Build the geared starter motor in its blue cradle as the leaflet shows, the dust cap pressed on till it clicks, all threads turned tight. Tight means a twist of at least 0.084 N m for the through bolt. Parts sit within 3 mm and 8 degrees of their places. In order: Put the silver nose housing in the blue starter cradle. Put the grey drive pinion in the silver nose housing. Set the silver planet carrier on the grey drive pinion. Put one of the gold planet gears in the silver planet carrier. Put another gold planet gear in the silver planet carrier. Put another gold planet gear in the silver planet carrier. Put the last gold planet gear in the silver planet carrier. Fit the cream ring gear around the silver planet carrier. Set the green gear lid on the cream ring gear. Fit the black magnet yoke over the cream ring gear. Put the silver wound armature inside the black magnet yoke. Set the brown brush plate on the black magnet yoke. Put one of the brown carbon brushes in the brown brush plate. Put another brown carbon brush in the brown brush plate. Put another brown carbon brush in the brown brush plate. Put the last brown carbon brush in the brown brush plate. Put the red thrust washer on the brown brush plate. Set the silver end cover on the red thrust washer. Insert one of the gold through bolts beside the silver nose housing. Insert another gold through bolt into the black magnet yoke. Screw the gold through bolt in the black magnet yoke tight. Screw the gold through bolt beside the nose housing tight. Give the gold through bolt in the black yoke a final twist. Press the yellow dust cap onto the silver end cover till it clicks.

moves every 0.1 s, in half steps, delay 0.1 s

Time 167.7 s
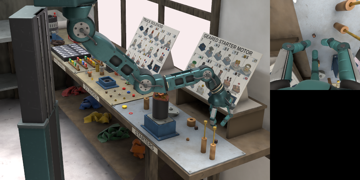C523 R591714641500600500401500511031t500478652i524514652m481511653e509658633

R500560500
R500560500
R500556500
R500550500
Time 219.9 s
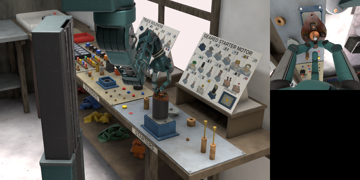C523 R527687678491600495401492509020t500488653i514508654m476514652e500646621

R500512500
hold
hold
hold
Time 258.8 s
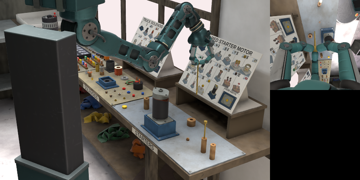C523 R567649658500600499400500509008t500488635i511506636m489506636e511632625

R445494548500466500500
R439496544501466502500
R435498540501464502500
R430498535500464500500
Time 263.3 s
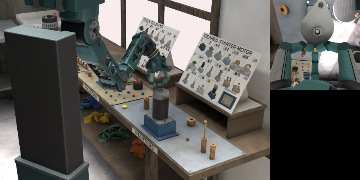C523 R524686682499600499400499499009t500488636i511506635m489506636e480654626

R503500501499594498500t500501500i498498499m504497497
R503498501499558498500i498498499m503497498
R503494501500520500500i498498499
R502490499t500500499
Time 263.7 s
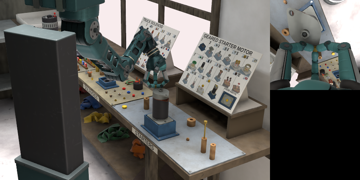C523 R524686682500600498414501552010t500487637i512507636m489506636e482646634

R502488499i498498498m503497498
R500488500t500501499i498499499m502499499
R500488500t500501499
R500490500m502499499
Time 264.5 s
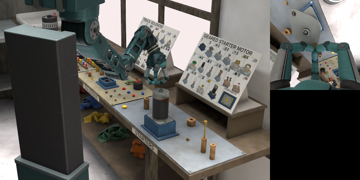C523 R525683682499600498414500552003t500490636i509505636m492505636e483645635

R500498500500498500500t500495500i504502500m495503500
R500490500500492500500t500489500i509505500m491505500
R501480497500484500500m491505500
R503468496500476500500t500494500
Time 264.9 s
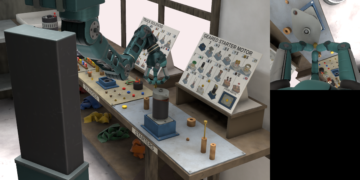C523 R525681682500600498412500548014t500484637i513508636m487507636e482645635

R508464489500470500500
R523466474500466500500
R539474455501464502500
R551486440501464502500
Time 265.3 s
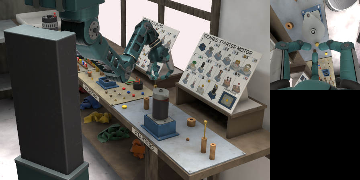C523 R528674678500600498403500526022t500481637i517510637m483510637e483647633

R562498429500466500500
R568500424500472500500
R569500421500480500500
R569500421502488499500
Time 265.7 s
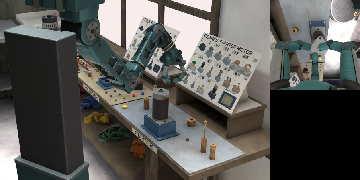C523 R542673662499600499400499503022t500481637i517510637m483510637e489652623

R571500420502498499500
R569500421500506500500
R571500420499510498500
R571500420499512498500
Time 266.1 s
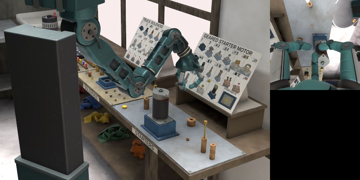C523 R557673645499600500400499502022t500481637i517510637m483510637e497654613

R569504421500512500500
R565520427500510500500
R553540439501504497500
R528568467501492497500
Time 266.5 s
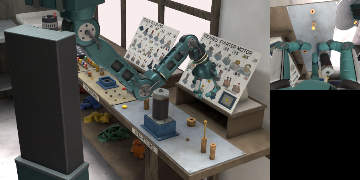C523 R572676628499600500401499510022t500481637i517510637m483510637e505652605

R508582489500486500500
R500570500500486500500
R497548504499490498500
R498522501
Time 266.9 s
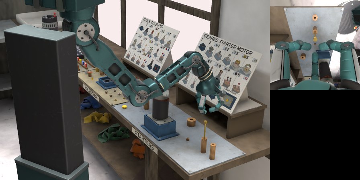C523 R575691625499600500400499501022t500481637i517510637m483510637e502656599

hold
R500500500502500499500
hold
hold
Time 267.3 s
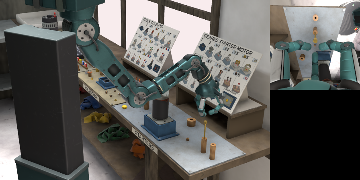C523 R574693625500600500400500500022t500481637i517510637m483510637e500657599

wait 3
R501500502
hold
hold
R502510495
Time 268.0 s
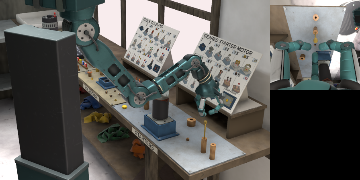C523 R575693625500600500400500500022t500481637i517510637m483510637e500657599

R502524490500502500500
R501534493
R501538497
R499532498
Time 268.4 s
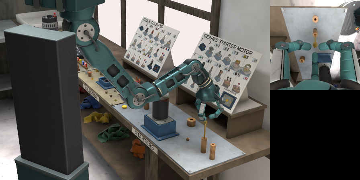C523 R575699624500600500400500501022t500481637i517510637m483510637e500658598

R499522498
R500510500
hold
R500500500
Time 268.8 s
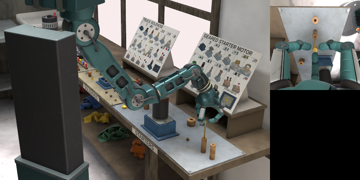C523 R575703624500600500400500501022t500481637i517510637m483510637e498659597

hold
Rt500504500i497499500m503498500
Rt500506500i495497500m505497500
hold
Rt500505500i495497500m505497500
Rt500504500i495497500m505497500
Rt500500499i499499499m501499499
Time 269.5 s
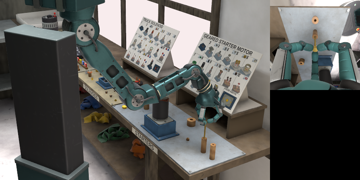C523 R575703624500600500400500501011t500487637i512507637m488507637e498659597

Rt500502497i495497496m505497496
Rt500505495i492495492m508495492
Rt500507495i490494492m510494492
hold
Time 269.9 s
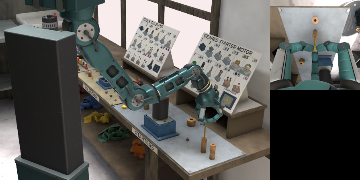C523 R575703624500600500400500501008t500488635i511506636m489506636e498659597

hold
R500484500
R500466500
R500456500
R500452500
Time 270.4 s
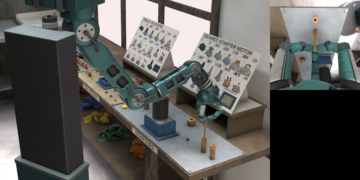C523 R575698624500600500400500501008t500488635i511506636m489506636e499659598

R500452500
R500450500
R500450500
R500452500
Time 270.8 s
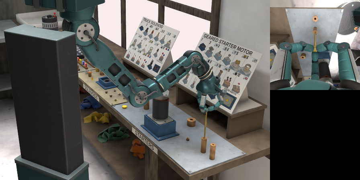C523 R575687624500600501400500501008t500488635i511506636m489506636e502657599

R500450500
R494448496498502501500
R473450480498504501500
R448458460500506500500
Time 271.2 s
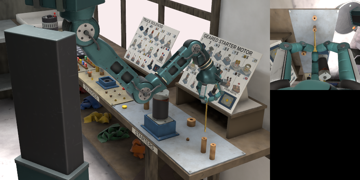C523 R574676623500600500400500502008t500488635i511506636m489506636e505654600

R429478443500508500500
R421496436500510500500
R421506436499510503500
R425508440499508503500
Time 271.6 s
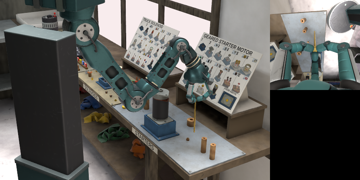C523 R558672611501600500400501508008t500488635i511506636m489506636e498660595

R443508454499506503500
R461508470
R480506485
hold
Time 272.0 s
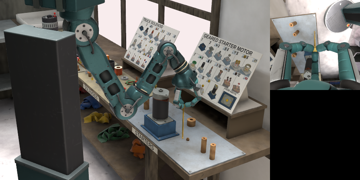C523 R547674602500600500401500512008t500488635i511506636m489506636e489665590

R500500500
hold
hold
B500500504
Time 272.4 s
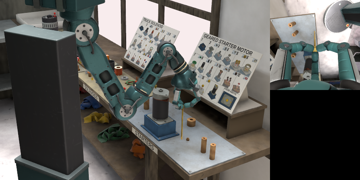C523 R547674602500600500401500512008t500488635i511506636m489506636e489666590

B500500512
B500500522
B500500531
B500500538
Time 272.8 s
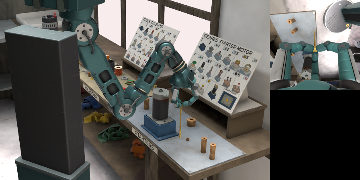C523 R545674606500600500400500507008t500488635i511506636m489506636e488666591

B500500545
B500500552
R498500501 B500500559
B500500565
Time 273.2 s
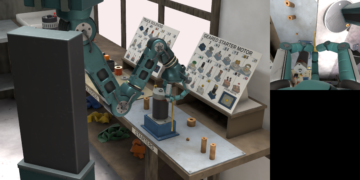C523 R537674621500600500400500493008t500488635i511506636m489506636e483666596

B500500569
R498498502 B500500574
B500500577
B500500579
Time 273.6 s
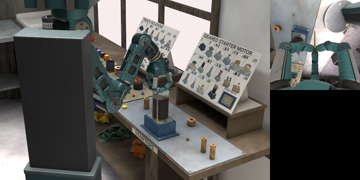C523 R522674639500600500404500471008t500488635i511506636m489506636e475666604

B500500581
B500500581
B500500581
Rt500505497m509494492 B500500580
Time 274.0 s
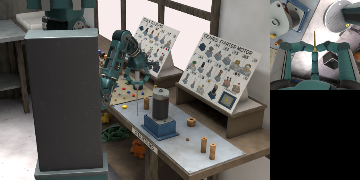C523 R500674656500600500414500449008t500488635i511506636m489506636e463666610

B500500577
B500500574
B500500570
B500500565
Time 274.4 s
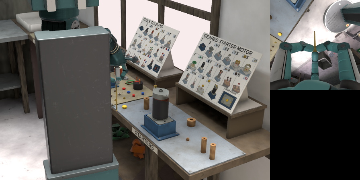C523 R476674666500600500428500430008t500488635i511506636m489506636e451666613

B500500559
R501500498 B500500552
B500500545
B500500538
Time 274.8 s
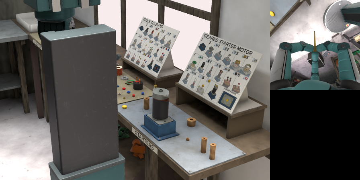C523 R457674670500600500442500419008t500488635i511506636m489506636e441666613

R502500501 B500500530
B500500522
B500500513
R503500500 B501500505
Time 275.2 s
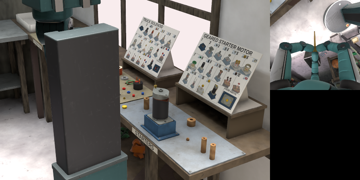C523 R448674670500600500449500414008t500488635i511506636m489506636e436666612

B506500500
B516500499
R497500503500502500500i491494492m509494492 B528500499
B538500500
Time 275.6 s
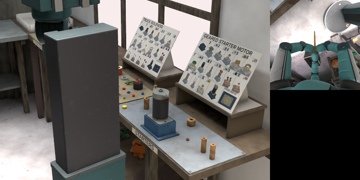C523 R446673673500600500449500414008t500488635i511506636m489506636e434666614

B547500500
B554500500
B560500500
B564500501
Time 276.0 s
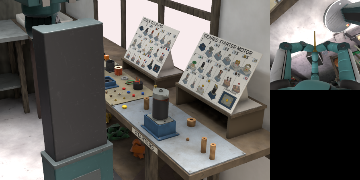C523 R432674692500600500448500414008t500488635i511506636m489506636e422666630

B565500501
B565500500
B564500500
B560500500
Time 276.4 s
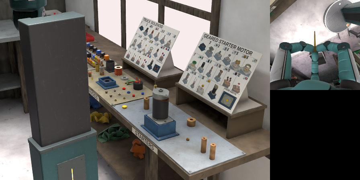C523 R415674715500600500448500414008t500488635i511506636m489506636e405666654

B554500500
B547500500
B538500501
B528500501
